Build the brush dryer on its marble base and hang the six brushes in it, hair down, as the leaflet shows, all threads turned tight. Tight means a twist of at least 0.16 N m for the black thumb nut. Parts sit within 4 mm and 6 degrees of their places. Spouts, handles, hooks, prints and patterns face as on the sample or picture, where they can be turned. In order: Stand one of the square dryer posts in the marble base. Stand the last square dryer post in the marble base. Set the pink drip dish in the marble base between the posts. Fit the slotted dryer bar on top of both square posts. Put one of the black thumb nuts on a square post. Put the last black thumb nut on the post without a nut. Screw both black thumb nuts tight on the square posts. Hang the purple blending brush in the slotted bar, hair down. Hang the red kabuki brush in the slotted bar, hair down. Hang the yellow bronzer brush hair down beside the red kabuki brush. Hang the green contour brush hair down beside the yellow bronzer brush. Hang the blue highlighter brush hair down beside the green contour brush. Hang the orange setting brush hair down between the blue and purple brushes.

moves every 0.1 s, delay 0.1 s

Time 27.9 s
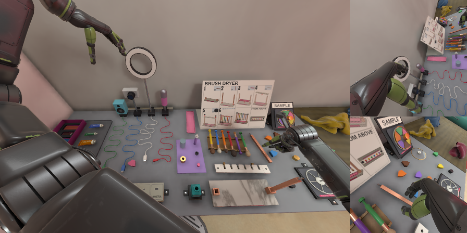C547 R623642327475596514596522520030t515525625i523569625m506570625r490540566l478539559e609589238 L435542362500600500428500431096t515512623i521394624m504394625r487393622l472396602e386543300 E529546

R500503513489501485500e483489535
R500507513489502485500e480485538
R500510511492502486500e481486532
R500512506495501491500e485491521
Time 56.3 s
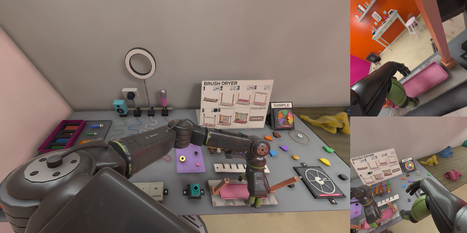C547 R625574255448579533567514572054t515513625i524582625m506582626r491540566l479539560e609565156 L570645276504600501498499600071t515496624i524411625m507411625r490459563l478460557e498589311 E529546

R490514524493518500500 L479468519497492501500r500500502l500500502e476489526
R490514524493518500500 L470471526496489501500r500500502e466492529
R490514524493518501500 L464475531496487502500l500500501e458494528
R490514524493518501500 L462476532496487502500r500501501e455493525
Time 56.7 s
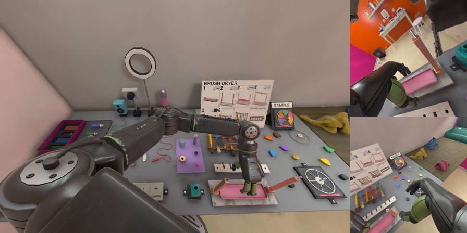C547 R622581265457582537584521550056t515511625i524582625m506582626r491540566l479539560e614559162 L559632286503600497482503598070t515496624i524411625m507410625r490459565l478460559e483585323 E529546

R490514523493518501500 L461476530497486503500
R490514523493518501500 L460475528498486503500
R489514523493518501500 L459473525498486504500
R488515524493518501500 L458472523499486504500
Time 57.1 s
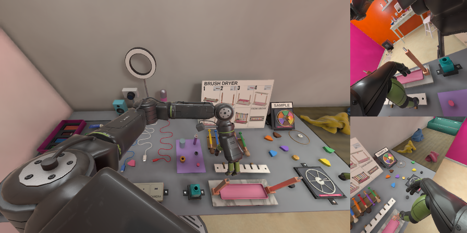C547 R618588275466586538593527524056t515511625i524582625m506582626r491540566l479539560e621549175 L542622298499600494462506592070t515496624i524411625m507410625r490460566l478461559e462581331 E529546

R488515524493518501500 L459470523499485503500e452483509
R487515524493518501500 L459470523500484502500e451480506
R486515523493518501500 L459470523500484502500e450481502
R486516523493518501500e500481555 L458471523500484501500e450482497
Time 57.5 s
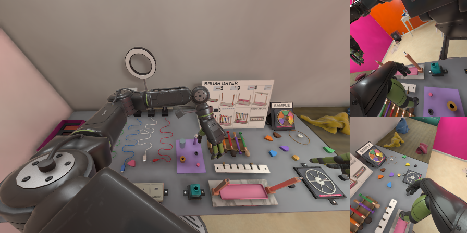C547 R614595286475590536596529495056t515511625i524582625m506582626r491540566l479539560e624540197 L525609308498600493441504580070t515496624i524411625m507410625r490460566l478461559e440573333 E529546

R487515522493518501500 L458471523501484501500
R487514520493517501500 L457472523503484500500
R487515516493517501500 L457473522504484500500
R487514513493518500500 L458474521504485500500
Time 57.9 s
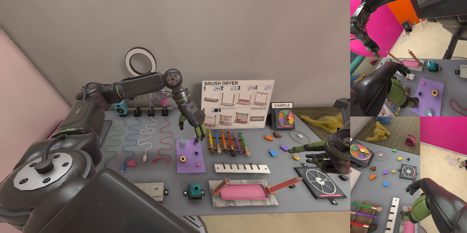C547 R610602293481593532591529471056t515511625i524582625m506582626r491540566l479539560e623535214 L509599316499600496425502566070t515496624i524411625m507410625r490460566l478461559e424567330 E529546

R488513510493518500500 L465478517503488500500
R489513508493518501500 L473484512503492501500
R490514507493518501500 L486491506502496501500
R490514507494518501500
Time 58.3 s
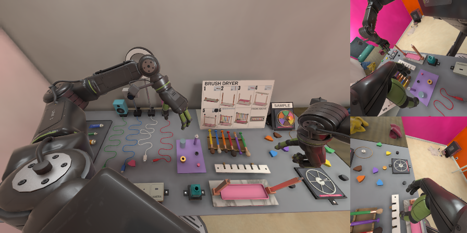C547 R605608298489596526579525444056t515511625i524582625m506582626r491540566l479539560e619536231 L496590324500600500415500553070t515496624i524411625m507410625r490460566l478461559e408562322 E529546

R489515506494517501500
R487516505494517500500 L501499498500500500500
R486518503494518500500e485512528 L500499498
R484520501494518501500e486513524
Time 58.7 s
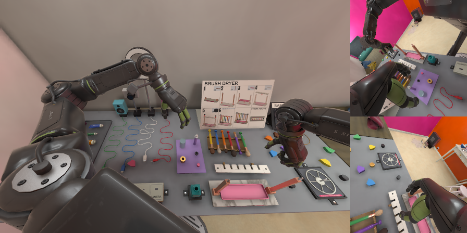C547 R600615300494598519561518423056t515511625i524582625m506582626r491540566l479539560e613540244 L496590324500600500415499553070t515496624i524411625m507410625r490460566l478461559e407561322 E529546

R484522500494518501500e486517523
R483524500495518500500e487520520
R483524499495518500500e487521518
R483524499495518501500e487521516
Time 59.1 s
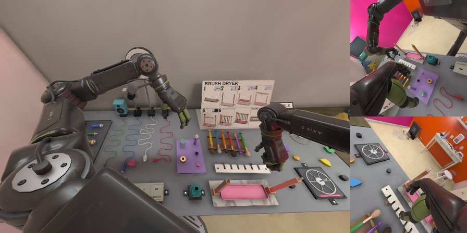C547 R592627301498599510535510407056t515511625i524582625m506582626r491540566l479539560e606549255 L496590324500600500415500553070t515496624i524411625m507410625r490460566l478461559e407561322 E529546

R484524499495518501500e487521515
R484524499495518501500
R484528499495517501500
R486531499496515500500
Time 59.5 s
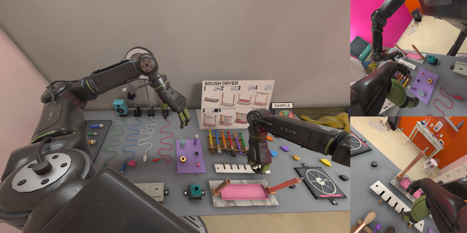C547 R585639301499600502508502400056t515511625i524582625m506582626r491540566l479539560e600559261 L496590324500600500415500553070t515496624i524411625m507410625r490460566l478461559e407561322 E529546

R491526499498510500500
R496517498499505500500
R499508498
hold
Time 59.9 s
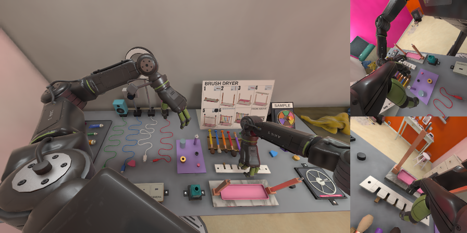C547 R582647300499600499498499400056t515511625i524582625m506582626r491540566l479539560e597565263 L496590324500600500415500553070t515496624i524411625m507410625r490460566l478461559e407561321 E529546

hold
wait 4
R502499498 L502499498
hold
R501499498
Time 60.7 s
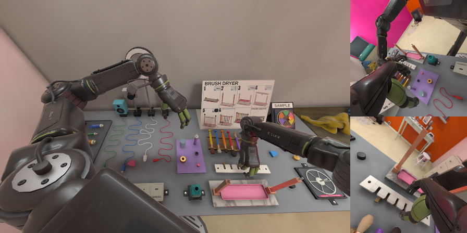C547 R583647300499600499498499400056t515511625i524582625m506582626r491540566l479539560e597565263 L496590323500600500415500553070t515496624i524411625m507410625r490460566l478461559e408561322 E529546

hold
hold
R501505498
R502511497
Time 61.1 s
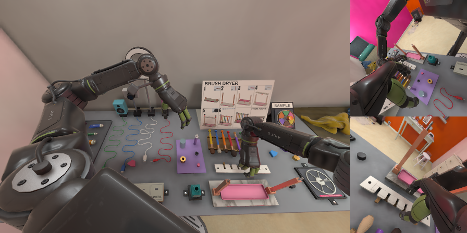C547 R583648300499600499498499400056t515511625i524582625m506582626r491540566l479539560e597566263 L496590324500600500415500553070t515496624i524411625m507410625r490460566l478461559e408561322 E529546

R501514497
R501514498
R500511499
R500508499
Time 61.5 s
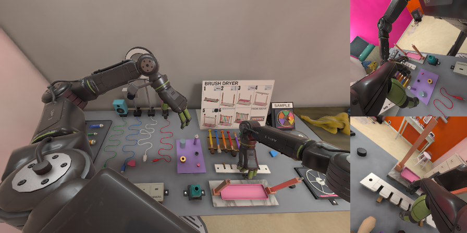C547 R583654300499600499498499400056t515511625i524582625m506582626r491540566l479539560e596569263 L496590324500600500415500553070t515496624i524411625m507410625r490460566l478461559e407561322 E529546

hold
hold
hold
Rt500507500i500495500m500494500
hold
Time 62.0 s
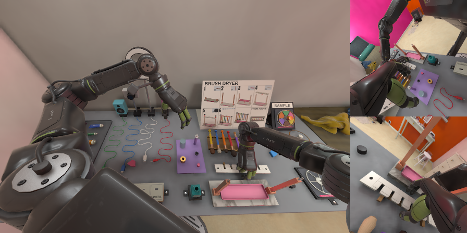C547 R583655300499600499498499400056t515511625i524582625m506582626r491540566l479539560e595570264 L496590323500600500415500553070t515496624i524411625m507410625r490460566l478461559e407561322 E529546

Rt500506500i500495500m500494500
Rt500505499i500495500m500494499
Rt500504500i500495500m500494500
Rt500504500i500495500m500495500
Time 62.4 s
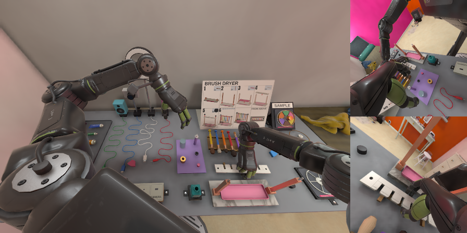C547 R583655300499600499498499400040t515519624i524575625m506574625r491540566l479539560e595570264 L496590324500600500415500553070t515496624i524411625m507410625r490460566l478461559e407561322 E529546

Rt500499500i500495500m501500500
Ri500498500
Rt500506499m500496499
Rt501513498i499497499m499493498r500500497l500500498
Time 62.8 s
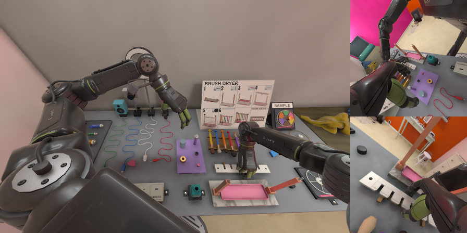C547 R583655300499600499498499400038t515519624i524572625m507572625r491540566l479539560e595570264 L496590324500600500415500553070t515496624i524411625m507410625r490460566l478461559e407561322 E529546

Rt501515497i499495499m499493498l501500497
Rm500493498
Rl501499498
Rl500499498
hold
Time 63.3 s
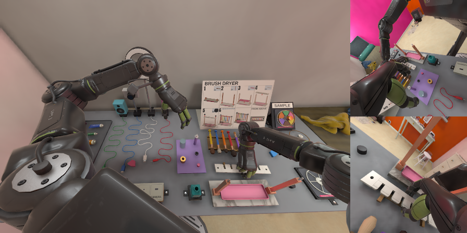C547 R583655300499600499498499400035t515521624i524572625m506572625r491540563l479538556e595570264 L496590323500600500415500553070t515496624i524411625m507410625r490460566l478461559e408561322 E529546

Rt500512498
hold
hold
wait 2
R500492499
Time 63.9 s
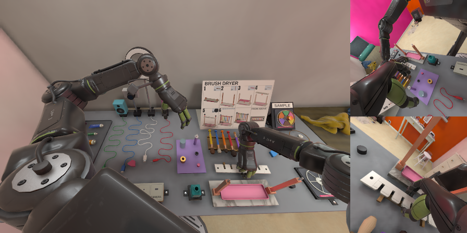C547 R583655300499600499498499400036t515521624i524572625m506571625r491540563l479538555e595570264 L496590323500600500415500553070t515496624i524411625m507410625r490460566l478461559e407561322 E529546

R499483499501499500500
R497473501502495499500
R494467504501490499500
R490468506501485500500
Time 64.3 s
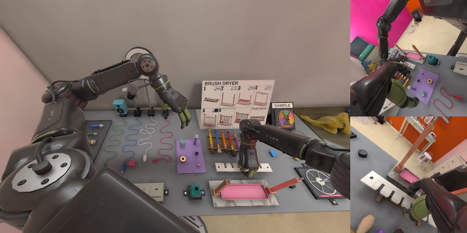C547 R582647301500600501504501400036t515521624i524572625m506571625r491540563l479538555e597563263 L496590323500600500415500553070t515496624i524411625m507410625r490460566l478461559e407561322 E529546

R488472508502482500500
R488475509502481500500
R487476509501481500500
R488477509501482500500
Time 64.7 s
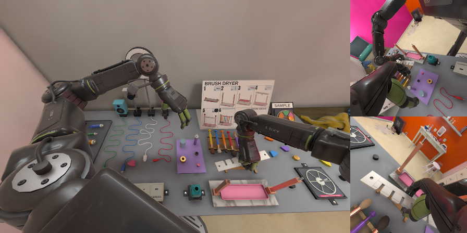C547 R577635305499600503530503405036t515521624i524572625m506571625r491540563l479538555e595556266 L496590324500600500415500553070t515496624i524411625m507410625r490460566l478461559e408561322 E529546

R487476509502482500500
R488476509502481500500
R488476508502481500500
R488476508502481500500
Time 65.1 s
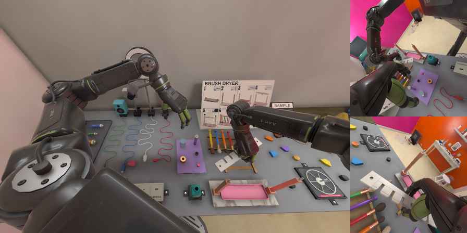C547 R571625309498600505555505417036t515521624i524572625m506571625r491540563l479538555e591548268 L496590323500600500415500553070t515496624i524411625m507410625r490460566l478461559e408561322 E529546

R488476509501481500500
R488476509501481500500
R487476509502482500500e491481502
R488476509502482500500
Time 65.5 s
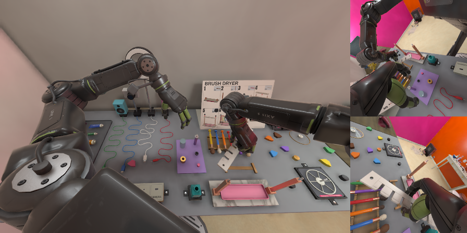C547 R566615314496600507577507436036t515521624i524572625m506571625r491540563l479538555e588541269 L496590323500600500415500553070t515496624i524411625m507410625r490460566l478461559e408561322 E529546

R488477508502482500500
R490481506502484500500
R493486505501488500500
R497492502
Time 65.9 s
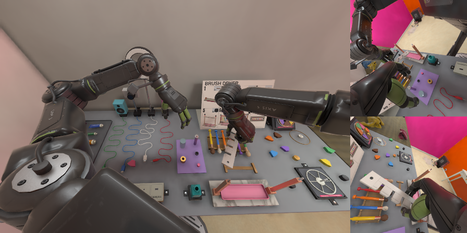C547 R561607317494600508590509457036t515521624i524572625m506571625r491540563l479538555e586535269 L496590323500600500415500553070t515496624i524411625m507410625r490460566l478461559e408561322 E529546

hold
R500498499501500500500
hold
hold
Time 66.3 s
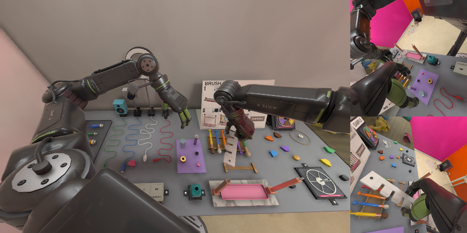C547 R560606318494599508591509460036t515521624i524572625m506571625r491540563l479538555e586535269 L496590323500600500415500553070t515496624i524411625m507410625r490460566l478461559e408561322 E529546

R501499498
B498496504
B495487511
B492477519
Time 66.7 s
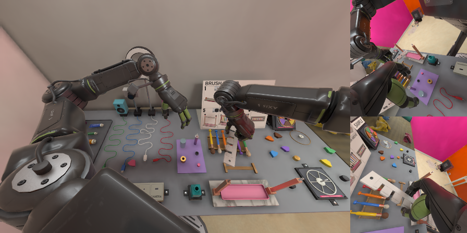C547 R561606318494599508591509460036t515521624i524572625m506571625r491540563l479538555e586534268 L496590323500600500415500553070t515496624i524411625m507410625r490460566l478461559e408561322 E529546

B489468526
B486460533
B483452539
B481446544
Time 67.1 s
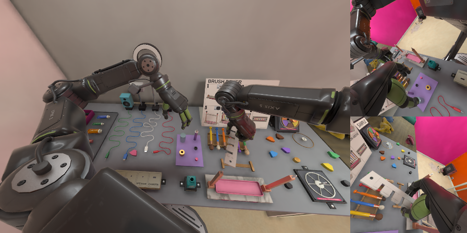C547 R561605317494599509591509460036t515521624i524572625m506571625r491540563l479538555e587534268 L497590323500600500415500553070t515496624i524411625m507410625r490460566l478461559e409561322 E529546

B480441547
B480438550
B480436553
B479435554
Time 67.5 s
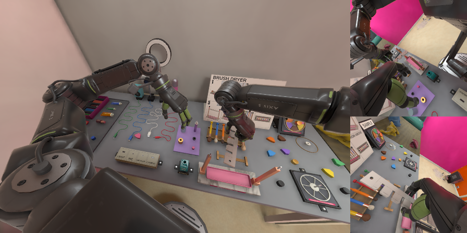C547 R561605318494599509591509460036t515521624i524572625m506571625r491540563l479538555e587534269 L497590323500600500415500553070t515496624i524411625m507410625r490460566l478461559e409561322 E529546

B479435553
B480438550
B481442547
B482447544
